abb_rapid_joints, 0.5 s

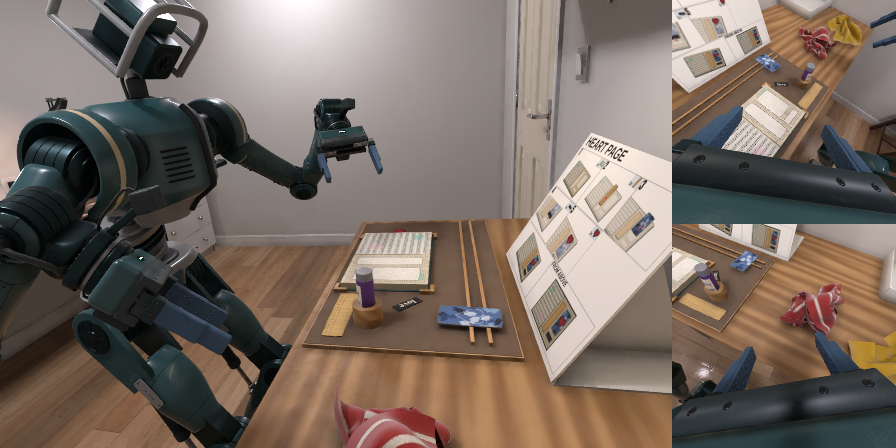R joints -13 44 43 127 73 -87 148, 390 -409 165, 67 26 -69, 54 -81 23, 83. L joints 35 37 -13 126 -104 87 -10, 439 129 221, 37 -68 -63, -88 -47 -1, 110. Torso joints 353. Base. Camera 641 -740 399, -27 91 -32, 96 25 -11
T_ROB_R: MoveAbsJ [-12.9,44.5,43.0,127.2,73.4,-86.7,148.0], vmax, fine, tool0;
T_ROB_R: g_MoveTo 82.7;
T_ROB_L: MoveAbsJ [34.8,37.3,-13.2,125.6,-103.7,87.3,-9.9], vmax, fine, tool0;
T_ROB_L: g_MoveTo 110.0;
Set_torso [353.3];
Set_base [0.0,0.0,0.0];

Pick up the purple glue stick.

T_ROB_R: MoveAbsJ [2.4,48.6,16.5,125.3,75.8,-81.0,154.5], vmax, fine, tool0;
T_ROB_R: g_MoveTo 62.0;
T_ROB_L: MoveAbsJ [23.8,44.6,-3.4,126.8,-107.9,84.6,-6.7], vmax, fine, tool0;
Set_base [-0.1,0.2,0.0];
